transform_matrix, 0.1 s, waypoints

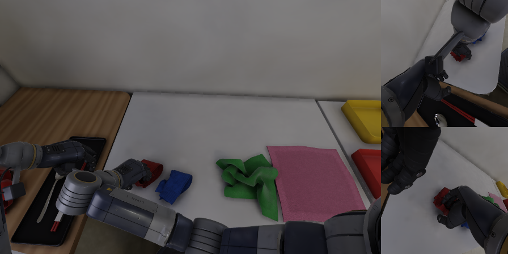R 356 158 792, 0 -1 -100, 84 -55 0, 32, tips 15 24 124, 21 72 124, 4 70 124, -13 68 122, -28 70 109. L 372 291 865, 0 0 -100, -58 81 0, 22, tips 15 -28 124, 21 -65 125, 4 -65 125, -13 -65 121, -28 -68 110. Base. Head -6 52. Camera 107 -5 1371, 62 -6 -78, -10 -100 0
right matrix: 0.548 0.836 -0.005 0.356 0.836 -0.548 -0.005 0.158 -0.007 -0.001 -1.000 0.792; gripper: 0.032; thumb: 0.015 0.024 0.124; index: 0.021 0.072 0.124; middle: 0.004 0.070 0.124; ring: -0.013 0.068 0.122; little: -0.028 0.070 0.109
left matrix: -0.811 -0.585 0.001 0.372 -0.585 0.811 -0.004 0.291 0.001 -0.004 -1.000 0.865; gripper: 0.022; thumb: 0.015 -0.028 0.124; index: 0.021 -0.065 0.125; middle: 0.004 -0.065 0.125; ring: -0.013 -0.065 0.121; little: -0.028 -0.068 0.110
base: 0.000 0.000 0.000
head: -0.098 0.899

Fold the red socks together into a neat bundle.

right matrix: 0.541 0.841 -0.006 0.350 0.841 -0.541 -0.002 0.163 -0.005 -0.004 -1.000 0.792; gripper: 0.033; index: 0.021 0.069 0.125; middle: 0.005 0.074 0.124; little: -0.027 0.071 0.109
left matrix: -0.811 -0.585 0.001 0.371 -0.585 0.811 -0.004 0.291 0.001 -0.004 -1.000 0.865
head: -0.090 0.898
